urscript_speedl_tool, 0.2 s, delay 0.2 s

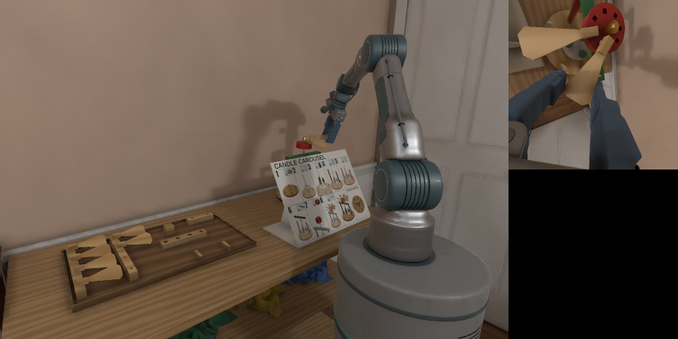R 332 202 1395, -24 92 32, -14 -36 92, 44. Base. Camera 507, 0 25 97, 100 0 0

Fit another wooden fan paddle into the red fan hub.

speedl(in_tool([-0.005, -0.007, 0.015, 0.00, 0.00, 0.00]), a=5)
rq_move(156)
set_base([0.000, 0.000, 0.00])
